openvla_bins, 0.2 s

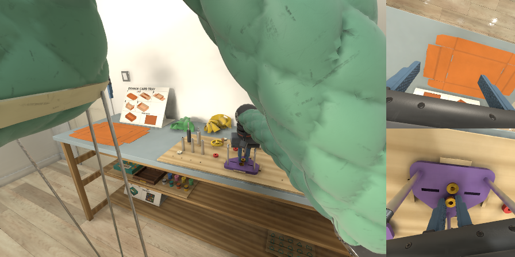R 218 129 798, 7 86 51, -99 0 13, 19. L -503 -184 1031, 5 93 35, -91 -10 41, 110. Base. Camera 458, -5 -93 -36

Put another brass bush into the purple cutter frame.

128 126 127 128 128 128 1 128 128 128 128 128 128 255 128 128 128
